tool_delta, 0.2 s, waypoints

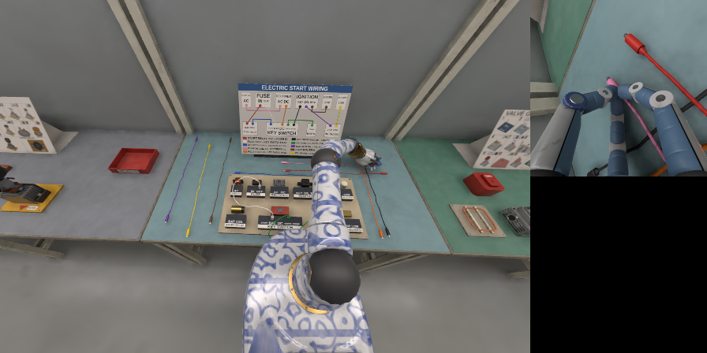R 600 756 611, 79 61 4, -61 79 -3, 1, tips 0 -9 147, 8 2 145, -8 3 146. Base. Head 0 55. Camera 771, 0 82 57, 100 0 0

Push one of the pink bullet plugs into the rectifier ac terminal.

R502487488500500500499t500506497i487495492m512497494 B500500500
